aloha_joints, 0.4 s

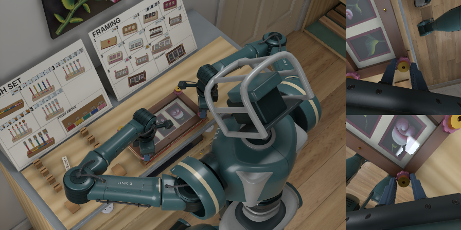R joints 74 40 -79 128 -100 97 36, 331 -114 69, 0 1 -100, 77 -64 -1, 31. L joints 93 49 -100 130 -92 83 -40, 332 158 70, -1 0 -100, -86 51 1, 31. Torso joints 382. Base. Camera -326 693 1588, 39 -39 -83, -67 -74 3
[1.630, 0.855, -1.745, 2.270, -1.614, 1.444, -0.691, 0.28, 1.290, 0.696, -1.386, 2.235, -1.741, 1.689, 0.635, 0.28, 0.382, 0.000, 0.000, 0.000]

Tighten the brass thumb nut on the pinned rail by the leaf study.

[1.610, 0.853, -1.730, 2.269, -1.625, 1.456, 0.192, 0.28, 1.332, 0.703, -1.434, 2.225, -1.716, 1.649, -0.268, 0.28, 0.384, 0.000, 0.000, 0.000]
